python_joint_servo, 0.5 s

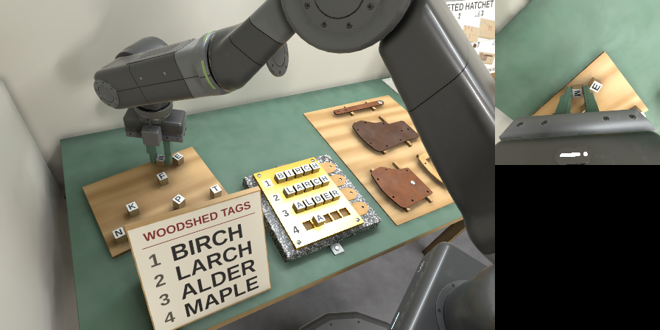R joints -14 64 55 0 61 67, 713 98 32, -1 0 -100, -80 -60 0, 22. Torso joints 481. Base. Camera 300 381 554, 37 -57 -74, -76 -64 10
arm.servo_j([-0.247, 1.119, 0.954, 0.003, 1.071, 1.177])
arm.gripper.move(0.022)
torso.move(0.481)
base.move(0.000, 0.000, 0.000)

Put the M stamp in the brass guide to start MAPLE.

arm.servo_j([-0.247, 1.119, 0.954, 0.003, 1.073, 1.178])
arm.gripper.move(0.000)
